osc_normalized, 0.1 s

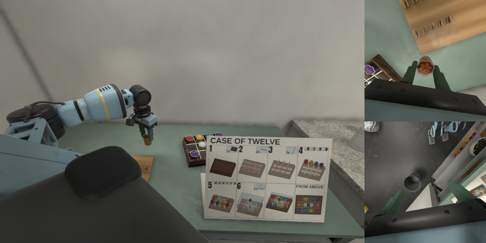R 330 -301 250, -1 1 -100, 0 100 1, 110. L 382 543 138, 0 -1 -100, -12 99 -1, 40. Base. Head 42 35. Camera 93 59 599, 61 55 -57, 67 -74 0

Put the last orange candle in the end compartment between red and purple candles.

[0.000, 0.000, 0.000, 0.000, 0.000, 0.000, -1.00, 0.132, -0.109, 0.002, 0.000, 0.000, 0.000, 0.41, 0.000, 0.000, 0.000, 0.000, 0.000]
